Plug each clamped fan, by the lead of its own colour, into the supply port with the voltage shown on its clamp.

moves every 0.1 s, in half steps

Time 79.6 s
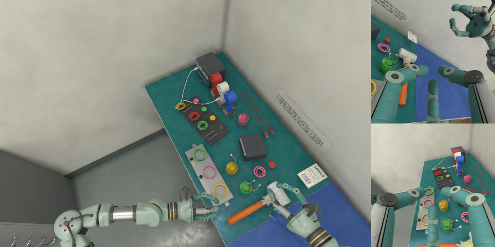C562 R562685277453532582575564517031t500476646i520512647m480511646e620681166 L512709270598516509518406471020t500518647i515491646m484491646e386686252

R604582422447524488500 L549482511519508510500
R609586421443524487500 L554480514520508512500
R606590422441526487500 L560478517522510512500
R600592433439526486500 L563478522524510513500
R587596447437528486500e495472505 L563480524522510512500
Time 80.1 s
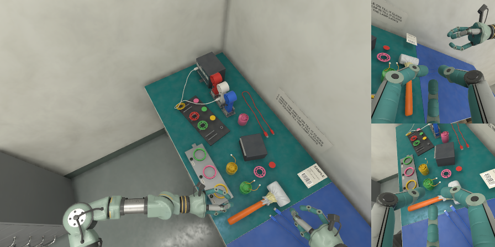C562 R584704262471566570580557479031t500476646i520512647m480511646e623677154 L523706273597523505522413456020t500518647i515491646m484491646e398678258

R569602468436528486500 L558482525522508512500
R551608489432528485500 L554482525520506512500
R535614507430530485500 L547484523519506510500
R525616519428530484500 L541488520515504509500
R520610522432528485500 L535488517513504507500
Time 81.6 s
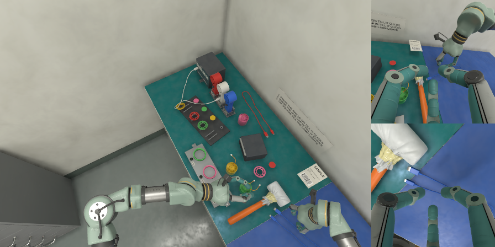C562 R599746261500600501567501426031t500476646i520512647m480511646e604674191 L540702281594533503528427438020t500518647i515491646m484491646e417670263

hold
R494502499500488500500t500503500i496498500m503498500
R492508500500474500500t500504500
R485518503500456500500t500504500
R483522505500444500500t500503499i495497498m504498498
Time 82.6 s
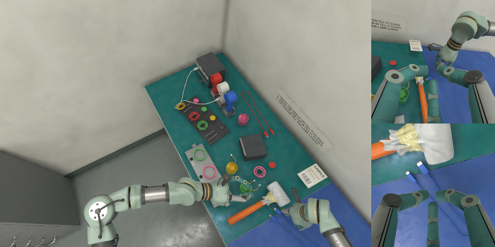C562 R595753264500600500595500470013t500484645i511507645m488507644e602678194 L540702282594533503528427438020t500518647i515491646m484491646e417670263

R494540499500484500500t500497502i505503502
R498546498m498501501
R498548498
R498552498
R498552498
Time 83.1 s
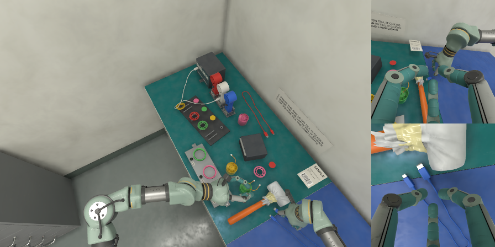C562 R594761264500600500597500477022t500481647i516509647m484510647e602684196 L540702282594533503528427438020t500518647i515491646m484491646e417670263

R498550498
R498544498
R498530498
hold
hold
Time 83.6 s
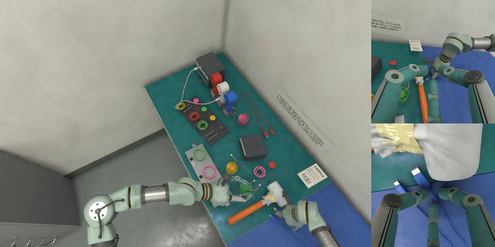C562 R594771264500600500597500476021t500482646i516510647m484510647e601689197 L540702282594533503528427438020t500518647i515491646m484491646e417670263

hold
hold
hold
hold
hold
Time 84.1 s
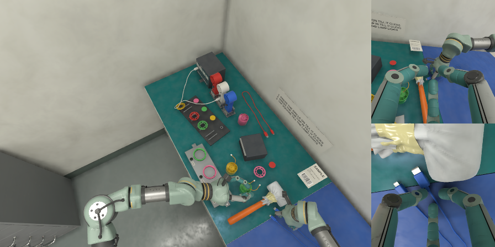C562 R594771264500600500597500476022t500481647i516510647m484510647e601689197 L540702282594533503528427438020t500518647i515491646m484491646e417670263

R500496498
hold
hold
R498496498
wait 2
R498498498
R498502498
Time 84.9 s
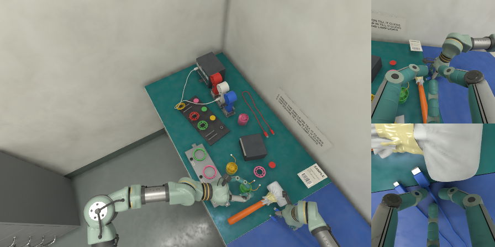C562 R595771264500600500597500476022t500481647i516510647m484510647e601689197 L540702282594533503528427438020t500518647i515491646m484491646e417670263

R498504498
R498504498
R498502498t500505500i496497500m504497500
hold
Rt500506500i496497500m505497500
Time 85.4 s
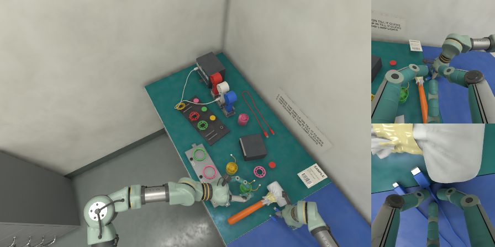C562 R595772264500600500597500476015t500485647i513507647m485508647e601690197 L540702281594533503528427438020t500518647i515491646m484491646e417670263

Rt500506500i495497500m505497500
Rt500505500i495498500m506497500
Rt500506500i495498500m506496499
R498500500t500506500i495497500m507496499
Rt500506500i495497500m507496499
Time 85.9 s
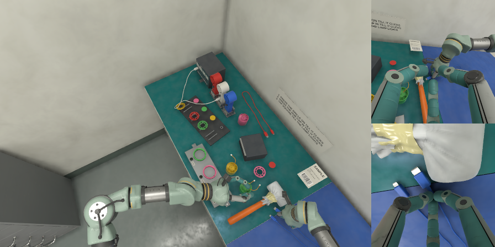C562 R595772264500600500597500476003t500492647i508505647m490506648e600690197 L540702281594533503528427438020t500518647i515491646m484491646e417671263

Rt500506499i495497499
Rt500507499i494496499m506496499
Ri494495499m507496499
Rm507496498
Rt500507497i493495496m507496496
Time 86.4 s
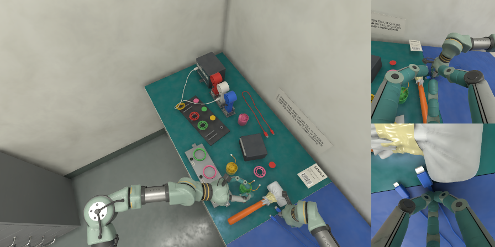C562 R594771264500600500597500476000t500494649i506505649m493504649e601690197 L540702281594533503528427438020t500518647i515491646m484491646e417670263

Rt500511494i488492492m512493492
Rt500514492i485490490m515491490
Rt500513493
hold
R501502492
R508502481
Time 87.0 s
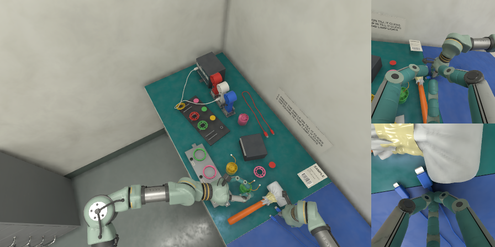C562 R594771264500600500597500476000t500495649i505505649m494504648e601690197 L540702282594533503528427438020t500518647i515491646m484491646e417670263

R516502470
R524502462
R529502457
R531502455
R533502455
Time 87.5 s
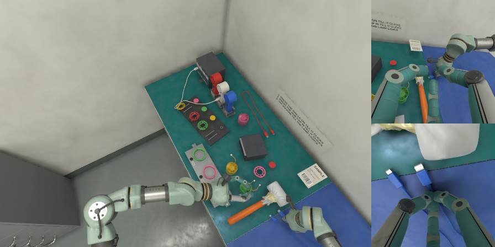C562 R598771258500600500597500477000t500495649i506504649m494504648e605689191 L540702282594533503528427438020t500518647i515491646m484491646e417670263

R531502457
R527502462
R520502471
hold
hold
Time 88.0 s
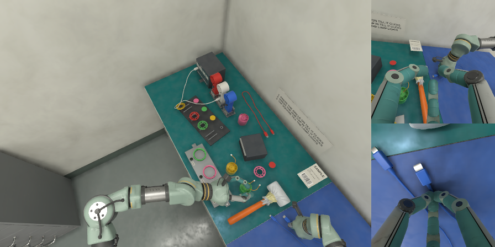C562 R603771253500600501597501477000t500495649i506504649m494504648e610688186 L540702282594533503528427438020t500518647i515491646m484491646e417670263

hold
R498498498500500500500
hold
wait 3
Rt500511494i488492492m511493493
Rt500499497i499498496m501498496
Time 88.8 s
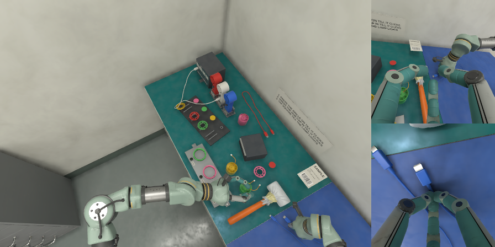C562 R603771253499600501597501477000t500495649i505504649m494504648e610688186 L540702281594533503528427438020t500518647i515491646m484491646e417670263

Rt500486498i511505498m490505498
Rt500483498i514508498m486507498
hold
Rm492505501
Rt500497500
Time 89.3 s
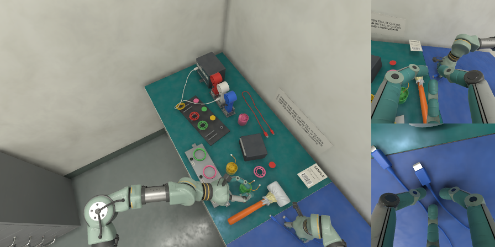C562 R603772253499600500597501477028t500478647i519511646m481511646e610688186 L540702281594533503528427438020t500518647i515491646m484491646e417670263

hold
Ri501500500
hold
R498490498
R501478496
R501458494
R501436496
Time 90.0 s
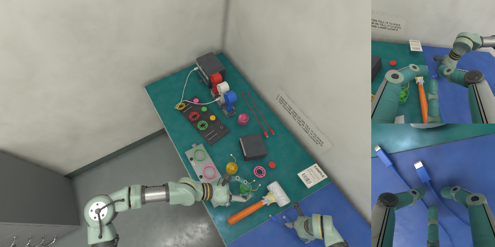C562 R603768252499600501597501477031t500476647i520512646m480512647e610687185 L540702282594533503528427438020t500518647i515491646m484491646e417670263

R494424501500510498500
R486424508500524498500
R479434516498540500500
R471446523500552500500
R470458527500558500500
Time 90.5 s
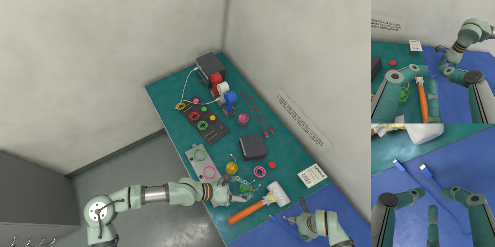C562 R600755255500600500590500456031t500476647i520512646m480512647e609679186 L540702281594533503528427438020t500518647i515491646m484491646e417670263

R471466525500556500500
R476472520500546500500
R479476514500536500500
R486484510500524500500
R491490504500514500500
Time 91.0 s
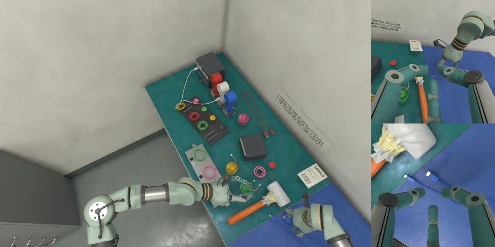C562 R596750259500600500574500432031t500476647i520512646m480512647e606677190 L540702282594533503528427438020t500518647i515491646m484491646e417670263

hold
R498496498
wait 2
R498522502500504500500
R497546507500508500500
R496570509500510500500
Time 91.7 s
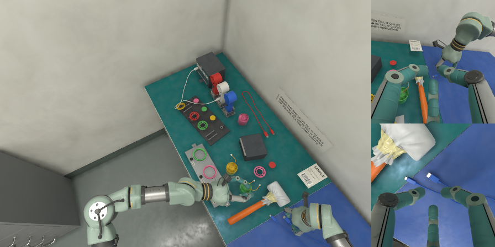C562 R596753260500600500571500430031t500476647i520512646m480512647e605678191 L540702281594533503528427438020t500518647i515491646m484491646e417670263

R498576512500510500500
R499572508
R497566504
R498556500
R498548498502502500500
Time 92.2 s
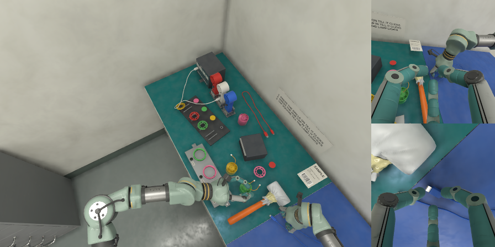C562 R595768262500600500568500427031t500476647i520512646m480512647e603688194 L540702282594533503528427438020t500518647i515491646m484491646e417670263

R498530498
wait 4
R498498498
R498500498
hold
R498502498
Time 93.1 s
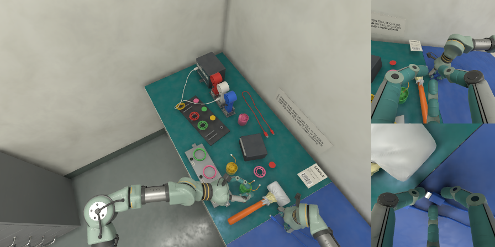C562 R595772262499600501567501426031t500476647i520512646m480512647e603691194 L540702281594533503528427438020t500518647i515491646m484491646e417670263

Rt500505500i496498500m504497500
hold
R498500498t500505500
Rt500505500i496497500m505497500
R500500500500500498500t500505500i496497500m505497499
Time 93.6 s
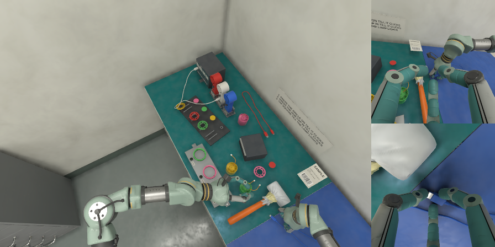C562 R595772262499600500567501426022t500483647i516509647m482511648e603691194 L540702281594533503528427438020t500518647i515491646m484491646e417671263

Rt500505500i496497500m506496499
Rt500501500i495497500m506496499
Rt500499500i499500500m503498500
Rt500504498i495498497m505497497
R498500498t500508496i492496495m509495495
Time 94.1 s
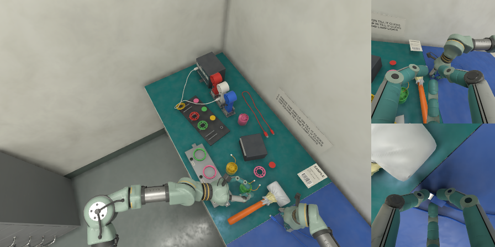C562 R595772262500600500567500426015t500485646i513507647m485509647e603691195 L540702281594533503528427438020t500518647i515491646m484491646e417670263

R498498498t500509496i490495494m510494494
R498498498m510495495
hold
hold
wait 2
R501492496 L501496494
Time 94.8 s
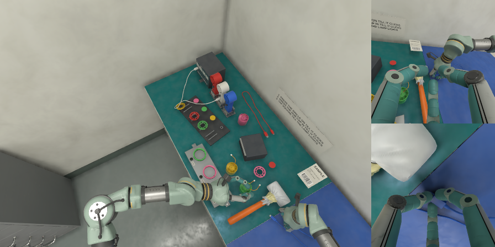C562 R595772262500600500567500426011t500490644i513505646m486507646e603691195 L540702282594533503528427438020t500518647i515491646m484491646e417670263

R501482496 L503494493498498498500
R500472498 L509492487497498495500
R498460498i490498496 L511490486497496493500
R498442498 L514488482497496493500
R498424498500502500500 L516486481496494491500
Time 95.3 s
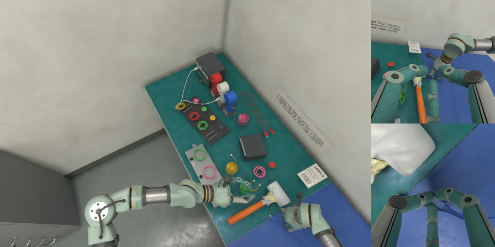C562 R596767262500600500567500426010t500491644i513505646m486507646e603687194 L542701280595530505527425439020t500518647i515491646m484491646e418668262

R500408500504514503500 L521486477496494491500
R502398502507528505500 L521484475494492489500
R506398503513546509500 L523484474494492489500
R505404505517560509500 L526482472492490488500
R507410505518570512500m510497496 L528480469492490486500
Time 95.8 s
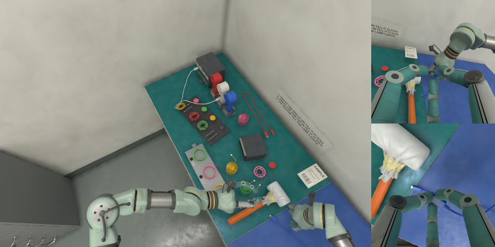C562 R596748263497600506550507414010t500491644i513505646m485507646e606677189 L547699276597524508524421444020t500518647i515491646m484491646e423661261

R507412507520572512500i489499496 L533478468493490484500
R509412508520574512500i489499495 L533476466491490484500
R507412507520574512500 L535476464491488484500
R507412507520574512500 L536474462489488482500
R505412507520574512500t500501500 L536474462489486482500
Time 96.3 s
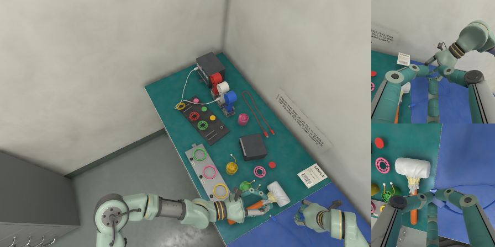C562 R598730265496597523500523403009t500492644i513505646m485507646e611672182 L554694270598514515519415451020t500518647i515491646m484491646e433654259

R505412507520574512500m511497495 L536474462489488482500
R505412507520576512500 L537474464491488482500
R505412507520576512500 L537478468491488482500
R502414509520574512500 L540480473493488484500e560500493
R504414509520574512500 L541484477492490486500e560502493
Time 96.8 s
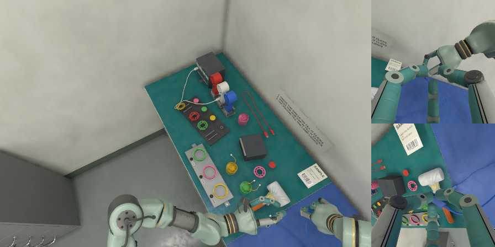C562 R600713267504593537449533421009t500491644i513505646m485507646e612666177 L562689263597503523512410459020t500518647i515491646m484491646e444652258

R504414509520574512500 L542486483494492489500
R504412509520576512500 L543490490496494491500
R502414509520574510500 L541492498497496493500
R500420508519568510500 L540496504
R500426508517560509500i489499495 L539498507498498498500
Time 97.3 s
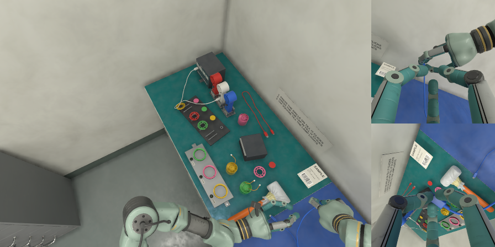C562 R602696270518588544415536462009t500491644i513505646m485507646e609658177 L572687262596498527508408462020t500518647i515491646m484491646e454653257

R501442506513548509500 L537500509
R499454504509538506500 L535500509
R500472502 L531500510
R498484500504512501500m512497495 L527500509
L523500506e523512496
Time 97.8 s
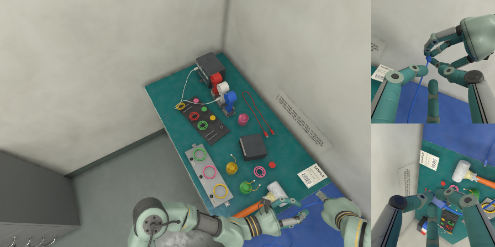C562 R602687271525586544407534487009t500492644i512505646m485507646e606654179 L579688264596497527508408462020t500518647i515491646m484491646e461656256

L519500506e521510496
Rm511498495 L516498503e519510497
L512498502e515510499
Le508510501
L500498500
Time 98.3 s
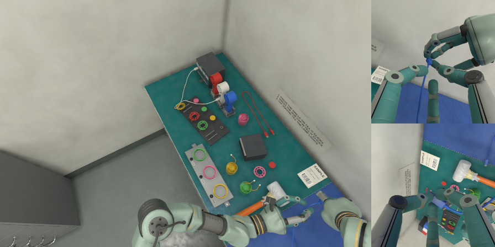C562 R603687271526586545407534488009t500492644i513506646m485507646e606654179 L583688265596497527508408462020t500518647i515491646m484491646e464657255

Rm511497495
hold
Rt500500499i489500495
Rt500499500
hold
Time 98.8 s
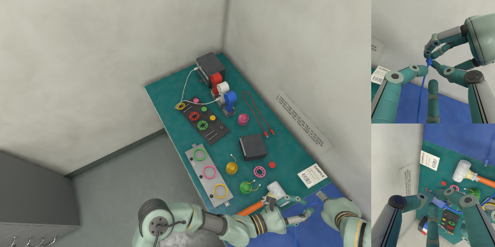C562 R602687271525586544407534488010t500491644i513506646m485507646e606654179 L583688265596498527508408462020t500518647i515491646m484491646e464657255

hold
R496498499t500501500 L496498499
hold
hold
R494496499
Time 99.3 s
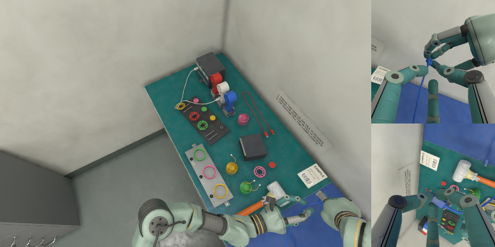C562 R602687271525586544407534488010t500491644i513506646m485507646e606654179 L583689265596498527508408462020t500518647i515491646m484491646e464657255

hold
L504496501500500502500
R496496497 L525498507496496511500
L544500512494494519500
L552502514494492521500
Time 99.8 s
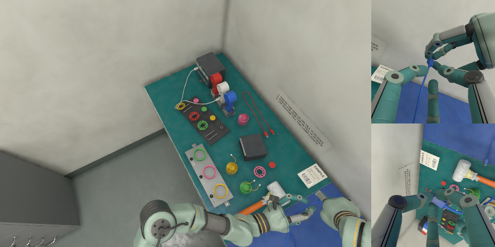C562 R602687271526586544407534487010t500491644i513506646m485507646e606654179 L586689267596502529513408464020t500518647i515491646m484491646e467655253

L546502513495494517500
L536502513
L524502511
L513502507
hold
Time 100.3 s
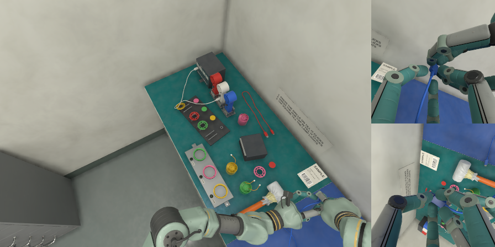C562 R602687271525586545407534488010t500491644i513506646m485507646e606654179 L594690270594510531521408467020t500518647i515491646m484491646e475653249

hold
hold
hold
L494494501
L493494505t500497500i498502500m503501500
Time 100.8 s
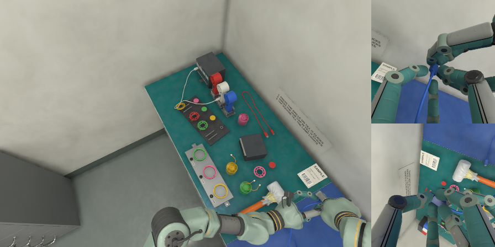C562 R602687271525586545407534488010t500491644i513506646m485507646e606654179 L595691270595511531521408467020t500518647i515491646m484491646e475653249

Lt500497499i497502499m504502499
Lt500497500i498501500m502501500
L496496499t500497499i497502499m503502499
Lt500498501i499501501m502501501
Lt500496501i497502501m503502501
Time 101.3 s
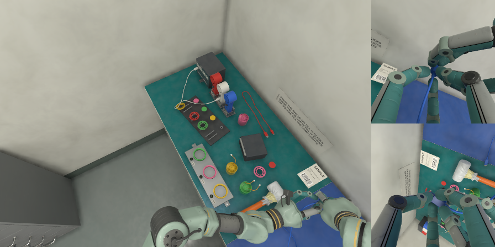C562 R602687271525586544407534488010t500491644i513506646m485507646e606654179 L594690270595511531521408467012t500514646i512493646m488493646e474654249

Rt500500501 Li497502501m503502501
Lt500495500i496502500m499500500
Rm512498495 Lt500494499i495503499
Rt500500499 Lt500497498i497502498m505503498
Rm512498494 Lt500495497i494503496m510506495
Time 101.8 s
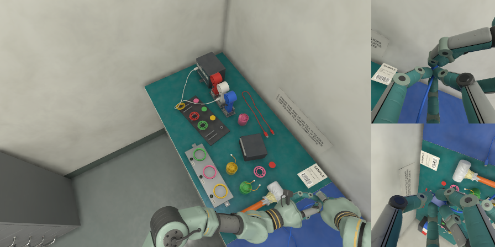C562 R602687271526586544407534488010t500491645i513506646m486508646e606654179 L594690270594510531521408467005t500509647i508495647m488493647e474653249

Li494504496m509505496
Lt500494497i493504496m509505496
Rm511498495
hold
hold
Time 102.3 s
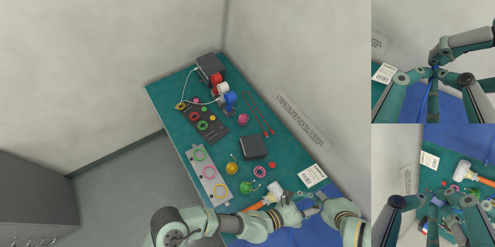C562 R602687271526586545407534488011t500490644i513506646m486508646e606654179 L594690270595511531521408467003t500508646i508496646m491495647e474653249

Ri490498496m510498496
Ri495500498m505499498
Rt500499500i500501500m499500500
Rt500498500i501501500m499501500
Rt500497500i503502500m498502500
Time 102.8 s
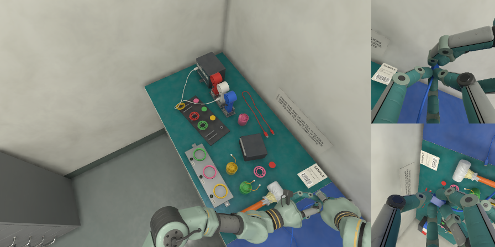C562 R602687271525586545407534488014t500489644i514506646m484508646e606654179 L594690270594511531521408467003t500508646i508495646m491494647e474653249

Rt500495500i504503500m497503500
hold
Rt500496501
Rt500499500m501500500
hold
hold
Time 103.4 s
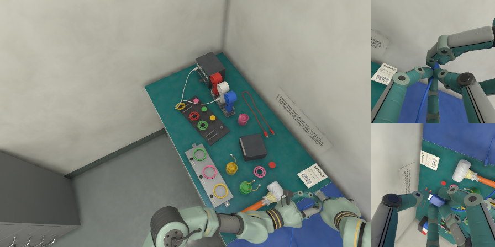C562 R602687271525586544407534488021t500484644i518509646m482510646e606654179 L594690270594511531521408467003t500508646i509496646m491494647e474654249

R497474485 L487494491e499492496
R497452473500498500500 L476490485502500500500e493484497
R493446462498488498500t500497501 L467486482
R487458463495474495500t500496501i501501500m499501500 L459488482504500501500
R481498474489454492500t500496502 L452494493508504501500
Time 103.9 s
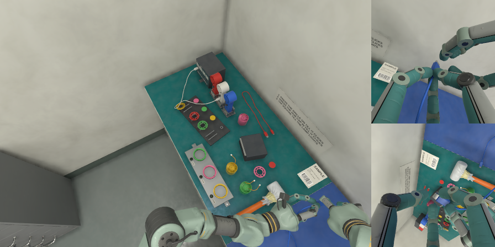C562 R601680266523586545409535480023t500482645i518509646m482510646e607650175 L589689268594510531521409465003t500508646i509496646m491494647e472649248

R476530487484438489500t500497501i501502500 L448504508514506503500
R474556497480428488500t500498501 L442512528520510504500
R472566499478424488500 L438518539525512507500
R472566499480424488500 L434520547527514507500
R470566496480424488500 L432520546529516508500
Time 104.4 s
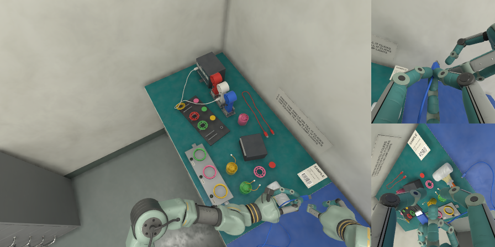C562 R597691265510590541430536438026t500479646i519511646m481511646e609655174 L579692273596510526522415452003t500508646i509496646m491494647e460653255

R470564496480424488500 L430522546527516507500e423552540
R470566498480422488500 L433522544527516507500e422556536
R469566500480422488500 L435520545527514507500e425562533
R469566500480422488500 L439518541525514507500
R470566498480424486500 L444516538523512506500
